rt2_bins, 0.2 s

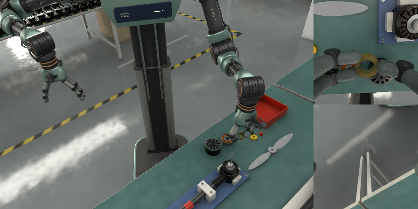R 321 -352 294, 0 0 -100, 0 100 0, 126, tips 0 -75 146, 12 74 147, -12 74 147. L 486 328 142, 0 0 -100, 48 -88 0, 19, tips 0 21 129, 12 -13 130, -12 -17 130. Base. Camera 1121 46 868, -77 -3 -64, 4 99 -10

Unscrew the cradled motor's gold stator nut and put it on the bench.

0 128 128 128 128 128 128 0 128 128 128 128 128 128 128 128 128 106 145 107 128 128 74 246 128 128 128 128 128 128 128 128 128 128 128 128
